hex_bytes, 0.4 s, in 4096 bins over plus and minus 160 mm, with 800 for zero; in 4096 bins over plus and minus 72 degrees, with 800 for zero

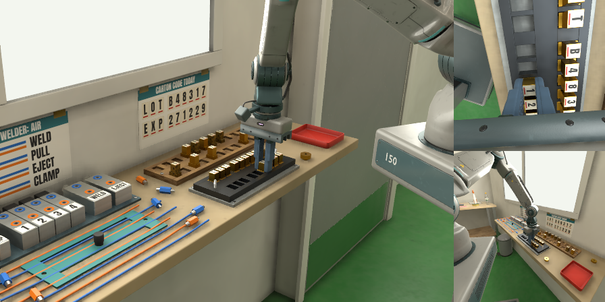R 102 535 1251, -1 100 -1, -80 0 60, 15. Base. Camera 1329, 1 37 93, 100 -3 0

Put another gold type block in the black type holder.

8008017D1800800800BC7800800800
